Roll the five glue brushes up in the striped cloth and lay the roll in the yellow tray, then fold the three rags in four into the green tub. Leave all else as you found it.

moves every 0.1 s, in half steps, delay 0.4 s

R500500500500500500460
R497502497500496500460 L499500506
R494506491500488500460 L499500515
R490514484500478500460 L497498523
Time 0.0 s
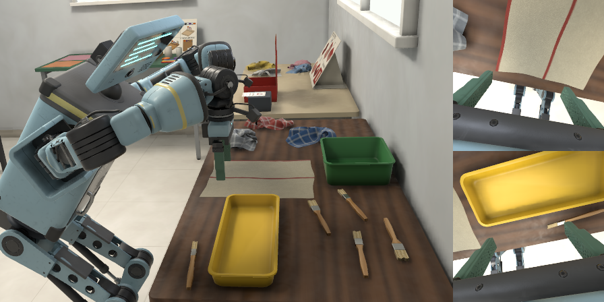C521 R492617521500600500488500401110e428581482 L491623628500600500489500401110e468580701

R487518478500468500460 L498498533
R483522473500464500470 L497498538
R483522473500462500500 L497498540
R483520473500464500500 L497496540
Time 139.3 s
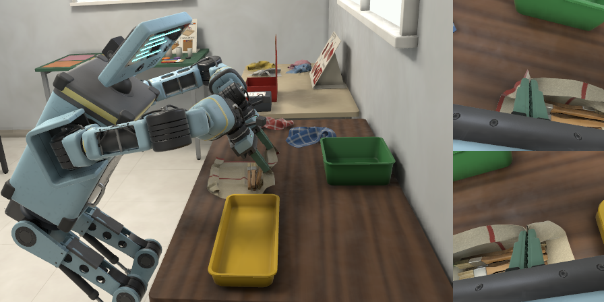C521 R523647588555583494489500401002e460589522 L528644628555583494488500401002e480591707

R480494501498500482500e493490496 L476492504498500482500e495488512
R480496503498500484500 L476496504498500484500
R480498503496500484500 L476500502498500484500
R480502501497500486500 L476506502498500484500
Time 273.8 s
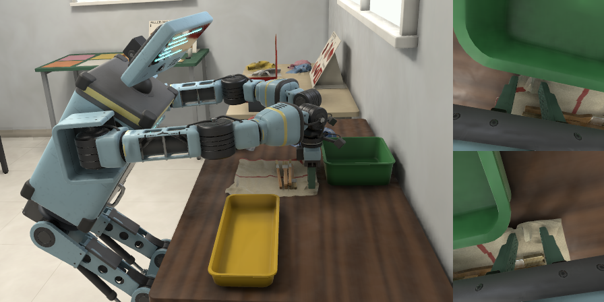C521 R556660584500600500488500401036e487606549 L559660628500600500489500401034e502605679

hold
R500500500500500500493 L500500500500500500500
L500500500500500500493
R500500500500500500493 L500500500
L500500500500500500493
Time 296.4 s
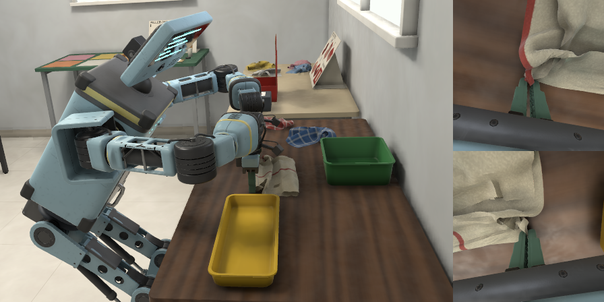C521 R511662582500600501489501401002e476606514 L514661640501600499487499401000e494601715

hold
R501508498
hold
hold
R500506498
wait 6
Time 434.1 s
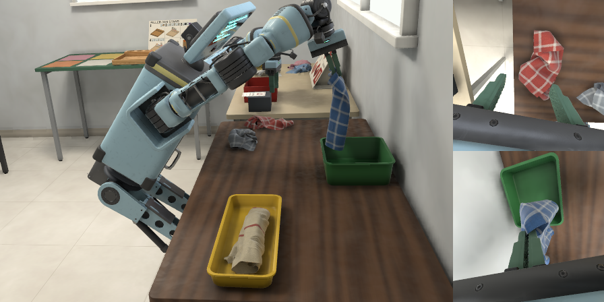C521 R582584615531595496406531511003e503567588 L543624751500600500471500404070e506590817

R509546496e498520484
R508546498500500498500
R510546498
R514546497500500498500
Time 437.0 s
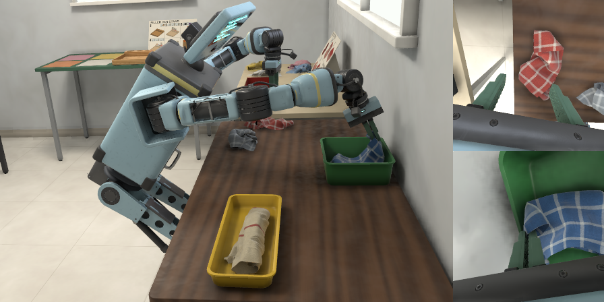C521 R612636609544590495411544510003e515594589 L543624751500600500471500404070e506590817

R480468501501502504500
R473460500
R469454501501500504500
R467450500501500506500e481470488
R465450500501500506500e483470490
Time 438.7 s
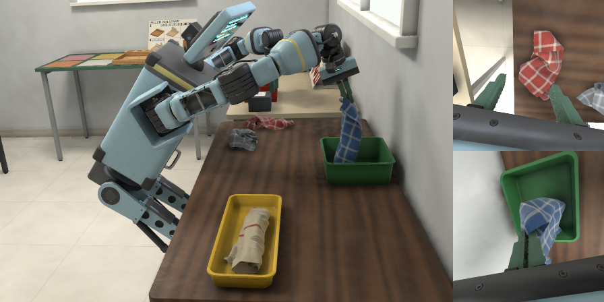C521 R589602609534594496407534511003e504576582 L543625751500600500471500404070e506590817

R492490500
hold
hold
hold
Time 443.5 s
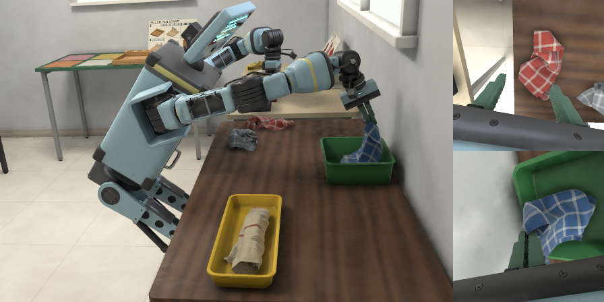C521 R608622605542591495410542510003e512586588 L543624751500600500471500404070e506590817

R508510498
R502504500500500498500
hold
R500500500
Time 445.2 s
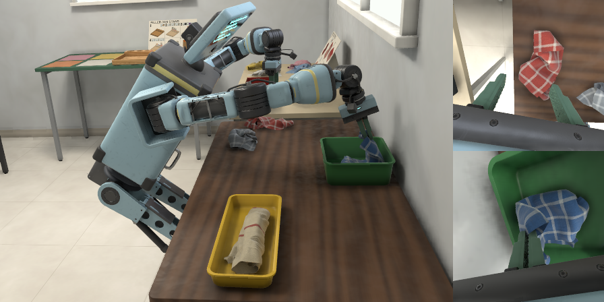C521 R605635608533594496406533511003e514591588 L543625751500600500471500404070e506590817

R473536508502500516500
R479540507501500514500
R483542508501500514500
R487534505503500512500
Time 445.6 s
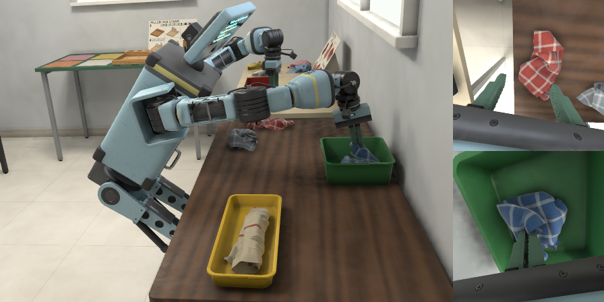C521 R598642611521598498403521511003e513594587 L543624751500600500471500404070e506590817

R491524504502500508500
R496512501
R498504500e500492502
Re500494500
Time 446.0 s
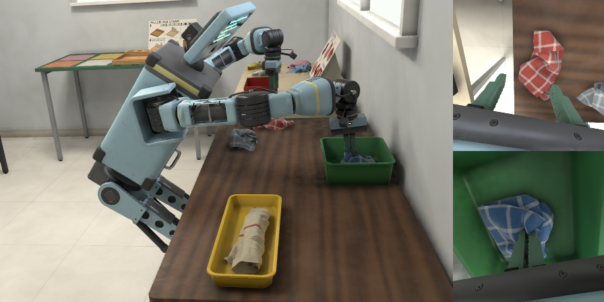C521 R593650613511599499401511512003e514598587 L543624751500600500471500404070e506590817

hold
hold
hold
hold
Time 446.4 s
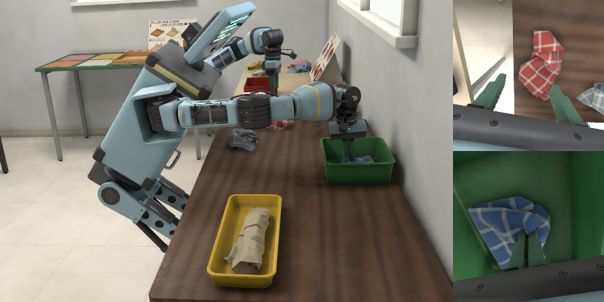C521 R591653613507600499401507512003e515599588 L543624751500600500471500404070e506589817

R500502500
R500504500
R500506500500500502500
R500508500
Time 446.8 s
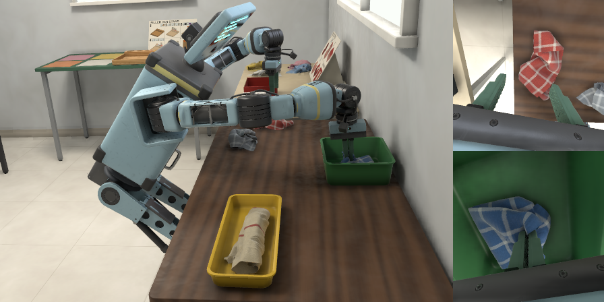C521 R591653613507600499401507512003e515599587 L543624751500600500471500404070e506590817

R500510500
R500510500
R500512500
R500512500500500502500
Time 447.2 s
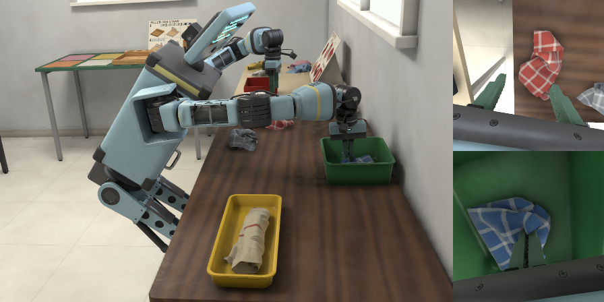C521 R591654613507600499401507512003e515599588 L543624751500600500471500404070e506590817

R500512500
R500510500
R500510498
R500510498
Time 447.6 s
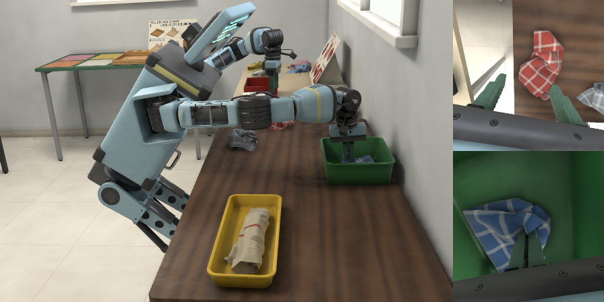C521 R591656613506600499401506512003e515600588 L543624751500600500471500404070e506590817

R500510500499500502500
R500508500
R500506500
hold
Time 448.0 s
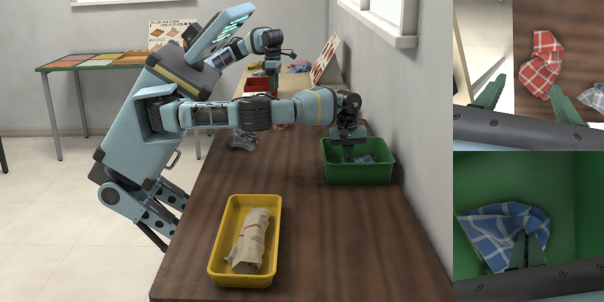C521 R591659613506600500401506512003e515602588 L543624751500600500471500404070e506590817

R500500500
hold
hold
hold
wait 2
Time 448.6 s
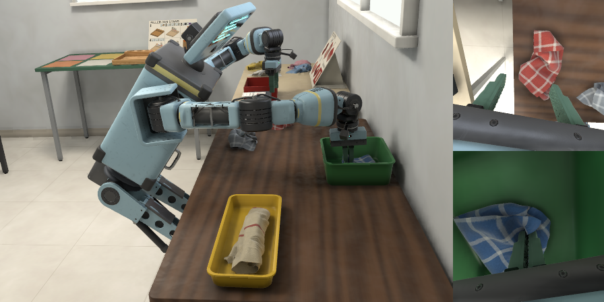C521 R591659613505600499401505511003e516602588 L543624751500600500471500404070e506590817

R490502502500500500540
R480502503
R478502501
R480502503
R488500501
R496500501
hold
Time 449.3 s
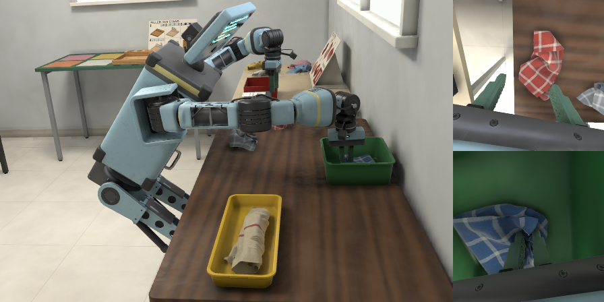C521 R589660613505600499401505512020e515602586 L543625751500600500471500404070e506590817

hold
R500484500500500500537
R502464500
R504442499502500500500
R503428497
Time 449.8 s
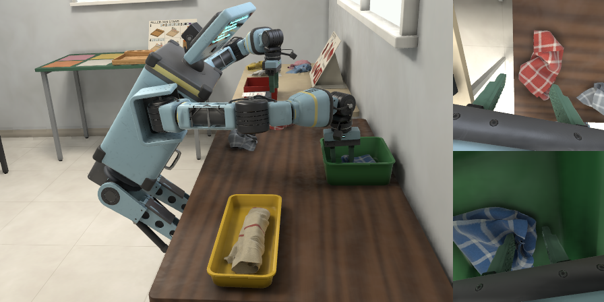C521 R587660613505600499401505511043e513602584 L543624751500600500471500404070e506590817

R507420494501500498500
R513422493499500494500e496458511
R518422488498500490500
R517426486498500490500
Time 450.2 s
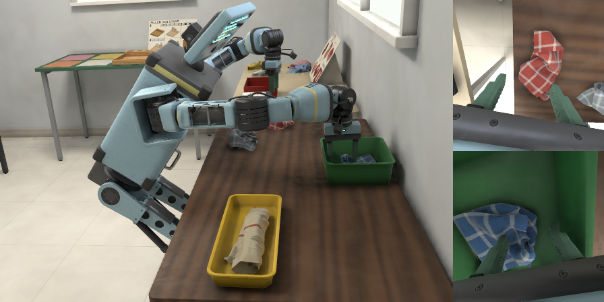C521 R587653613505600499401505512073e513599584 L543624751500600500471500404070e506590817

R515442486500500492500
R512458491
R507478496500500498500
R502494500
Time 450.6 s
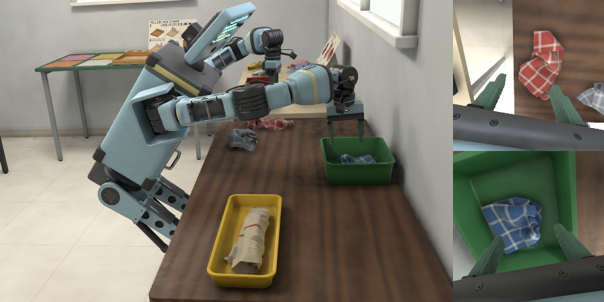C521 R590636612509600499401509511080e512591586 L543624751500600500471500404070e506590817

hold
hold
B499500500
B491502500
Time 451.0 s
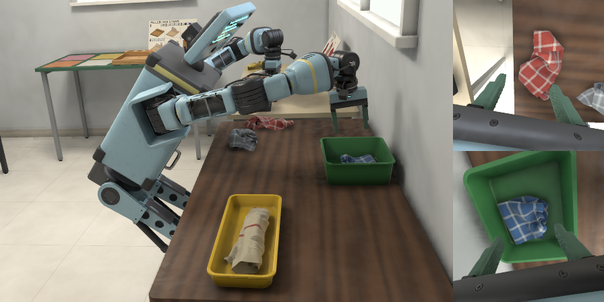C521 R592626610513599499402513511080e512587588 L543624751500600500471500404070e506590817

B476504500
B461507500
B452509500
B452509500
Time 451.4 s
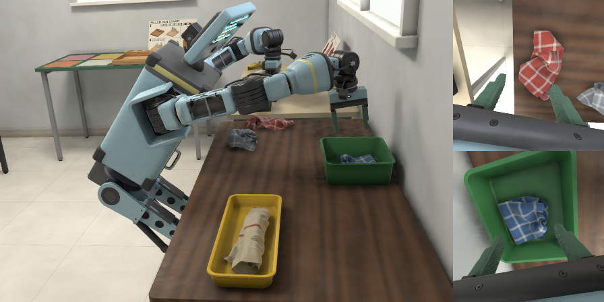C521 R592626610513599499402513511080e512587588 L543625751500600500471500404070e506590817

B459508500
B473505500
B489502500
hold
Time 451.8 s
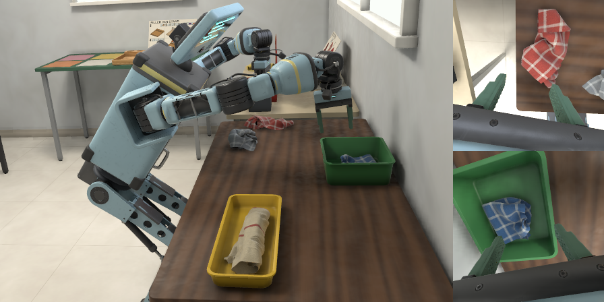C521 R578626614513599499402513511080e498587592 L529624755500600500471500404070e492590821

hold
hold
hold
hold
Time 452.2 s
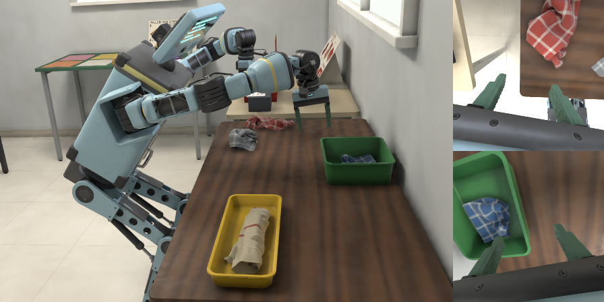C521 R564625618514599499402514511080e486587596 L516624759501600500471500404070e480590825

hold
R500500500500498500520 L500500500500500500530
R495500503500492500500 L499500496500504500500
R488498509498484500500 L498500492500506500500
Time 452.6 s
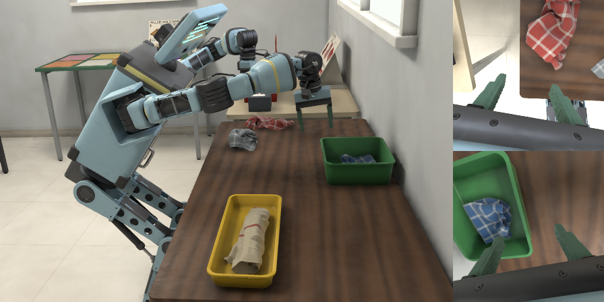C521 R566626617513599499402513511080e486587596 L517624759500600500471500404070e480590824

R483500514499476502500 L497502486500510500500
R478498520499468502500 L496502482500514500500
R474498521499464502500 L497500480500514500500
R474498519497464505500 L497500480500514500500
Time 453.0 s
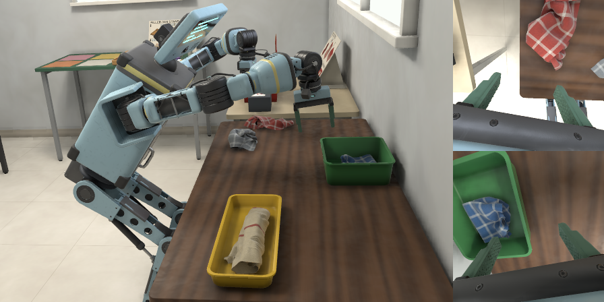C521 R565626618513599499401513509100e486587595 L517624759500600500470500405093e480590824

R474500519497464505500 L495502481500514500500
R474500522499462502500 L495502481500514500500
R474500521499464502500e491496490 L496500482500514500500
R474500519497464505500e495494495 L496500482500514500500
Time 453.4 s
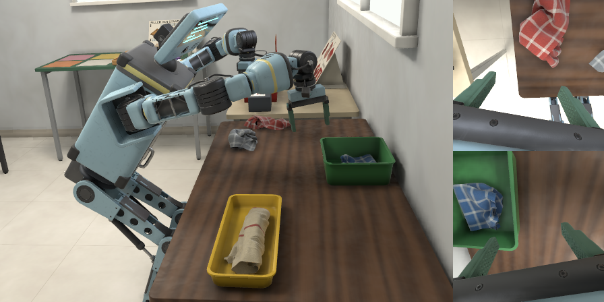C521 R561626621512599501402512487100e484588593 L516625755500600500462500408100e482589823

R476498518497464505500e495494497 L497502480500516500500
R476498520499464502500 L497502480500516500500
R474498521499464502500 L497502480500514500500
R474498519499464504500 L495500481500514500500
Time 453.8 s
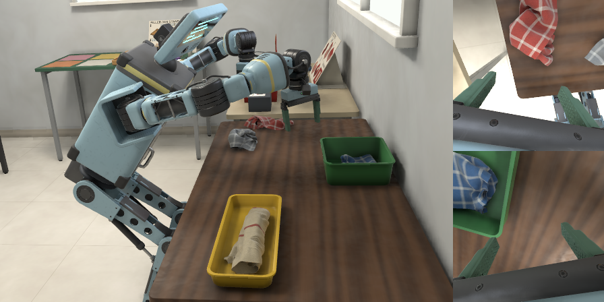C521 R555626626509600502409509460100e483588590 L515625751500600500452500412100e485589820

R476498518499464504500 L496502482500514500500
R476500518497464503500 L496502482500514500500
R474500521497464503500 L495502481500514500500
R474500521499464502500 L495500481500514500500
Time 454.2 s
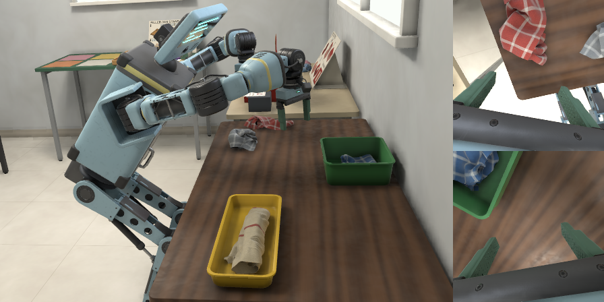C521 R550625630506600502423506437100e482587589 L515625747500600500442500418100e487588818

R474500521499464504500 L497502480500516500500
R476500518497464505500 L497502480500514500500e509492486
R474500521499464502500 L498502482500514500500
R473500523499464502500e498492500 L496500482500514500500
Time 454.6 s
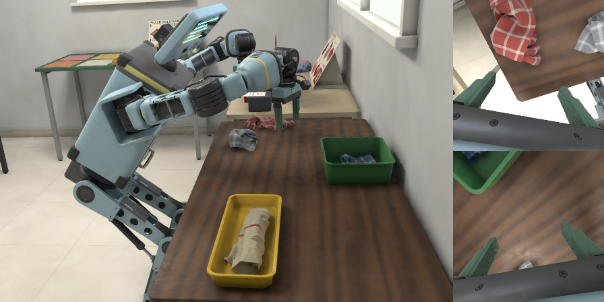C521 R544625634503600501443503418100e482587589 L514626743500600500434500425100e490588815

R469502524499464502500 L495500481500514500500
R468502528500464500500 L495502481500514500500
R468504528500464500500 L495502481500514500500
R468506528500464500500 L498502482500514500500
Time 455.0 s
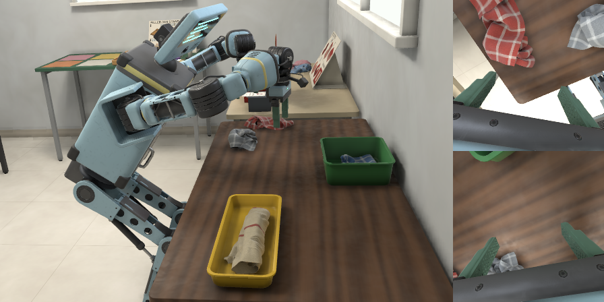C521 R538625638501600500467501405100e482588588 L513626739501600500426500433100e492587812

R466506531500464500500 L498502482500516500500
R466506529500464500500 L495502481500516500500
R468506528500464500500 L495500481500514500500
R468504528500464500500 L497500480500514500500
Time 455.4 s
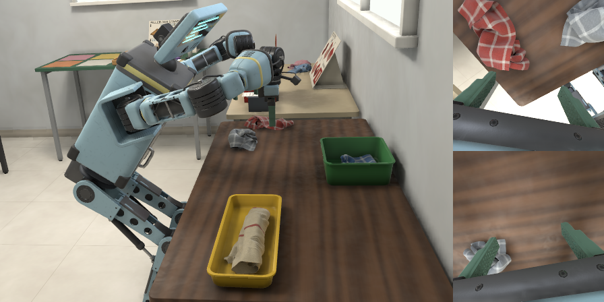C521 R532626644500600500494500400100e481587588 L512626735501600500419501441100e494586809

R466504531500464500500e503498505 L497502480500514500500
R466506531500464502500e504496507 L496502482500514500500
R468506528500464502500 L496502482500514500500
R468504528500464500500 L496502482500514500500
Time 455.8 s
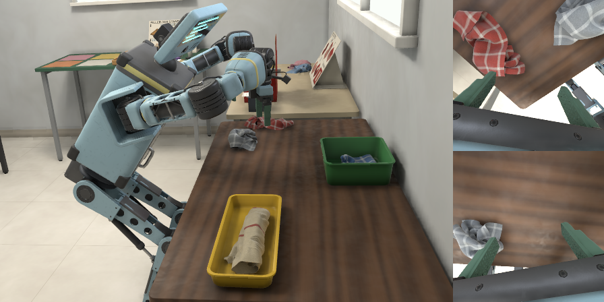C521 R524627650500600500521499402100e482589588 L511627731500600500413501451100e497586805

R468504528500464500500 L495502481500514500500
R466506529500464500500 L495500481500516500500
R466506529500462500500 L497500480500516500500
R470506528500464500500 L498502482500514500500
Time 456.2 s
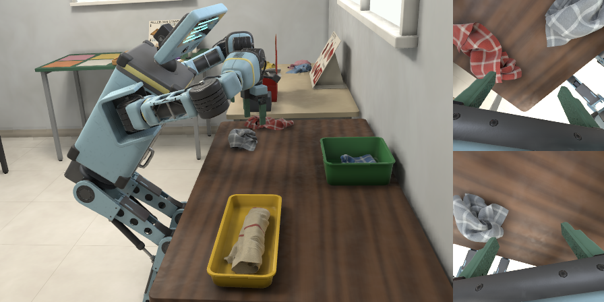C521 R517628656500600500547500412100e483588589 L511627727500600500408501460100e499586802

R474504522500472502500 L498502484500510500500e504492489
R481502517500480502500 L497500488500508500500e502492491
R490502509
hold
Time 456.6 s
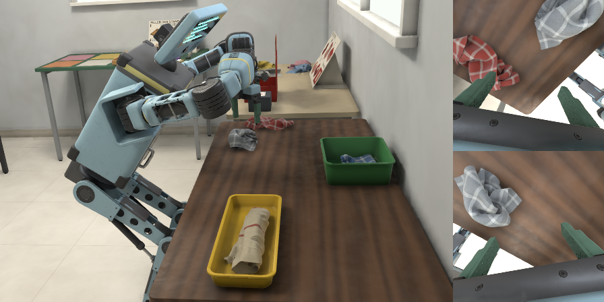C521 R510629663501600499569499428100e484589592 L510627722500600500404501471100e501586798

R500500500500500500500
hold
hold
hold
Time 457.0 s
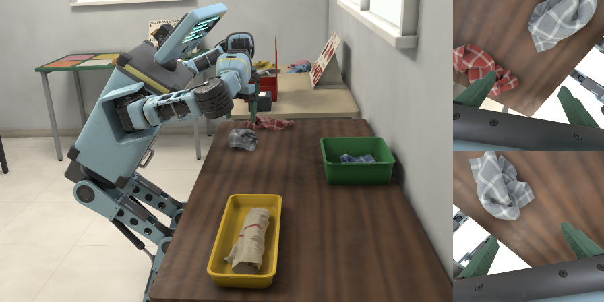C521 R506630666500600500580500440100e486590594 L509627720500600500403501477100e502585796

R502502501502504500493
R503506503500510500500
R505510503500518500493
R505512505500524500500
R508516506500530500493e500496502
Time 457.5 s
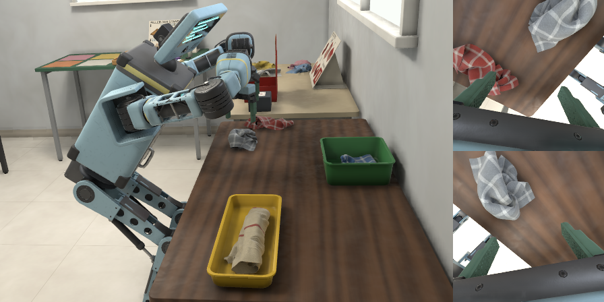C521 R506630666500600500580500440099e486590594 L509627720500600500403501477100e502586796

R510518508500534500500
R510518508500536500493
R510518508500536500500
R510518508500534500493
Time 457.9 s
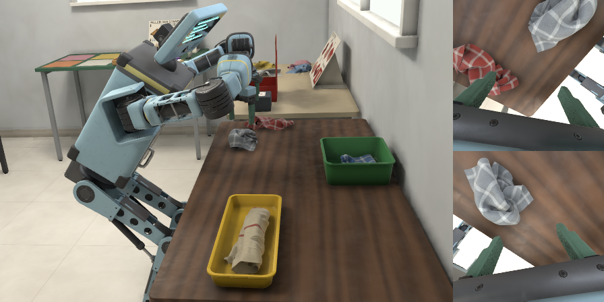C521 R507632667500600500570500429080e486590594 L509627720500600500403501477100e502586796

R508520508500536500500
R508520508500536500493
R510518506500536500500
R510518508502536500493
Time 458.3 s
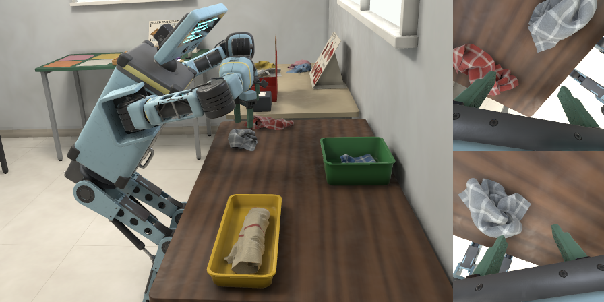C521 R509636669500600500549500413066e487590595 L509627720500600500403501477100e502586796

R508520508502536500500e503502505
R508520508500536500493e503500505
R510518508500536500500e504498509
R510518508500536500493
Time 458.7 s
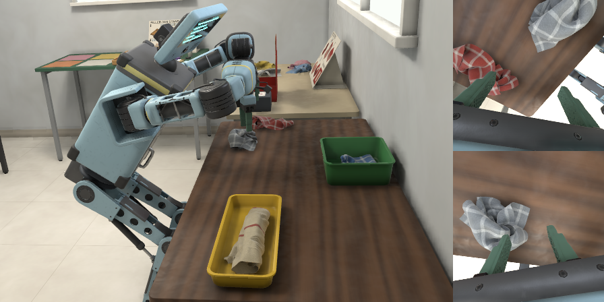C521 R511640671500600500523500403052e488591597 L509627720500600500403501477100e502586796

R510518506500536500500
R508520506500536500493
R508520506500536500500
R508518506500536500500
